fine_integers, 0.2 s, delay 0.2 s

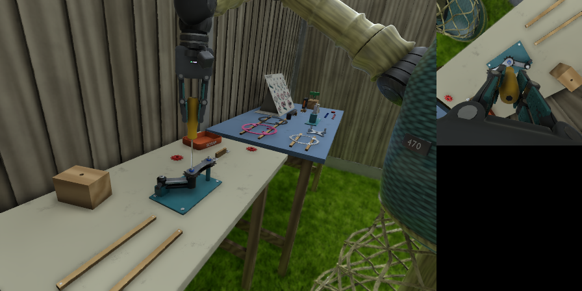R 663 -118 236, 1 0 -100, 99 14 1, 24. Camera 609 415 369, -2 -93 -38, -100 0 6
66297,-11825,23579,20593,23685,72,2425

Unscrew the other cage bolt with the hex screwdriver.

66533,-11784,23468,9003,30063,-68,1526
